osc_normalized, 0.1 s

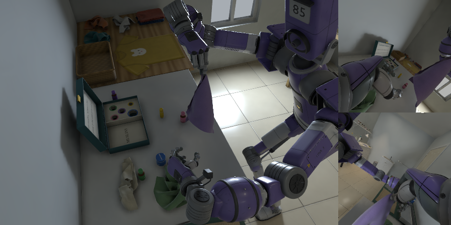R 481 -22 442, -8 36 -93, -11 92 37, 0, tips 14 41 124, 17 52 126, 6 45 63, -10 43 56. L 588 152 254, -58 -72 -38, -77 63 -1, 26, tips 15 -19 124, 15 -75 125, 6 -44 74, -10 -40 66. Base. Camera 745 625 971, -14 -68 -72, -97 26 -5

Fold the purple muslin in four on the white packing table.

[-0.020, 0.001, 0.000, -0.002, -0.008, 0.068, 0.99, 0.000, 0.000, 0.000, 0.000, 0.000, 0.000, 0.000, 0.000, 0.000, 0.000, 0.000, 0.000, 0.004, -0.008, 0.003, 0.007, -0.004, -0.019, 0.45, 0.000, 0.000, 0.000, 0.000, 0.000, 0.000, 0.000, 0.000, 0.000, 0.000, 0.000, 0.000, 0.000, 0.000, 0.000]
